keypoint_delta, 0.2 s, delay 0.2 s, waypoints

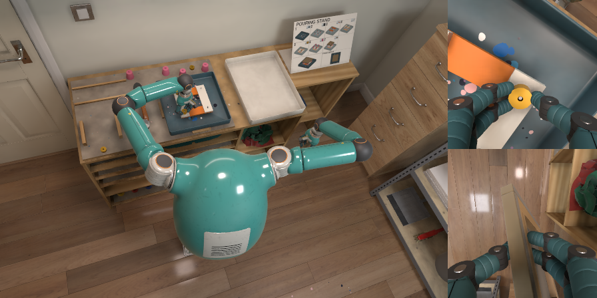R 635 1490 812, 0 100 1, -38 -1 92, 9, tips 0 -13 144, 12 13 146, -12 11 146. L -28 1404 933, 0 100 -1, -69 -1 -73, 18, tips 0 18 146, 12 -18 146, -12 -18 147. Base. Camera 1476, 11 88 46, 99 -13 0

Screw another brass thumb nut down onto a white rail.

R500500500497499508503499492t500519491i500483493m500485493 L499499499498500496503500505t500502500i500498500m500498500 B500500500
